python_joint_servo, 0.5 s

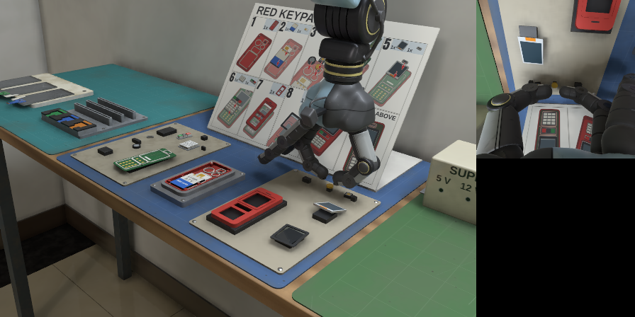R joints 41 59 16 78 -20 45 -89, 744 -422 25, 1 0 -100, 33 95 1, 12, tips 0 -18 158, 30 122 159, 0 17 160, -30 122 159. Torso joints 583. Camera -11 -569 398, 84 36 -41, 40 -92 3
arm.servo_j([0.713, 1.027, 0.286, 1.367, -0.353, 0.789, -1.550])
arm.gripper.move(0.012)
arm.move_thumb(0.000, -0.018, 0.158)
arm.move_index(0.030, 0.122, 0.159)
arm.move_middle(0.000, 0.017, 0.160)
arm.move_ring(-0.030, 0.122, 0.159)
torso.move(0.583)

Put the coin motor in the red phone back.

arm.servo_j([0.712, 1.041, 0.282, 1.362, -0.355, 0.779, -1.549])
arm.move_index(0.030, 0.126, 0.156)
arm.move_ring(-0.030, 0.125, 0.156)
